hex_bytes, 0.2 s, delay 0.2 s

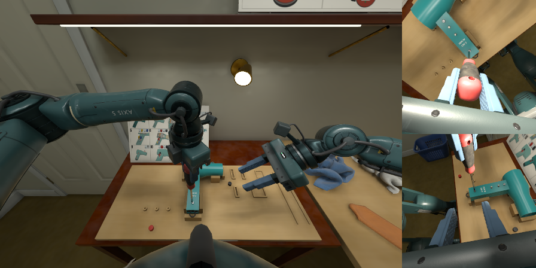R 120 311 210, -77 64 1, 1 0 100, 42. L -31 312 227, -1 100 0, 58 0 -81, 31. Base. Head 0 38. Camera 1290, 0 61 79, 100 0 0

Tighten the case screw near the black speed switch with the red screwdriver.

8008008008008008009D68667C07C58037FB31AFFF800800800800800
